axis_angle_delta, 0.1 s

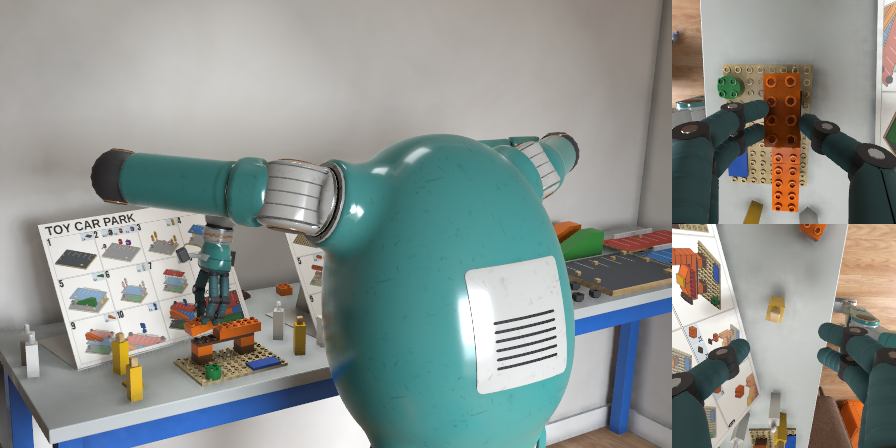R 394 -259 155, 0 0 -100, -100 -9 0, 57, tips 0 -38 146, 12 37 147, -12 37 146. L 435 217 105, -8 21 -97, 100 2 -8, 26, tips 0 21 146, 12 -21 146, -12 -23 147. Base. Camera -1074 862 714, 82 -51 -25, -53 -85 3

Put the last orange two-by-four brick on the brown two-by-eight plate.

right position: 0.0 0.0 0.0; gripper: 5.7; thumb: 0.0 0.0 0.0; index: 0.0 0.0 0.0; middle: 0.0 0.0 0.0
left position: 0.2 -0.1 -0.2; rotation: 0.91 0.37 -0.17 8.9; gripper: 1.1; thumb: 0.0 -0.6 -0.2; index: 0.0 0.0 0.0; middle: 0.0 0.7 -0.2
base: 0.0 0.0 0.0
